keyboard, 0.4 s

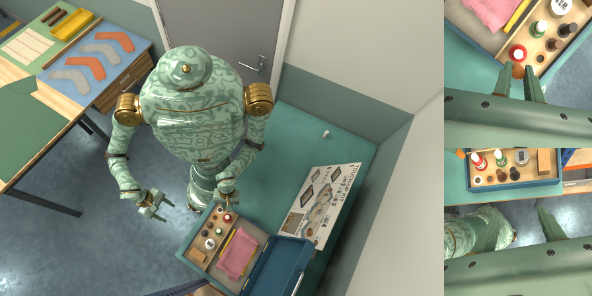R -298 1069 217, 48 85 -23, -43 0 -90, 60. L -43 1143 247, -2 94 -34, -99 2 10, 19. Base. Camera 1288, -5 90 44, 100 6 0

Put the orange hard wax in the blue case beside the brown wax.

L> a58 f22 s16 e10 x3
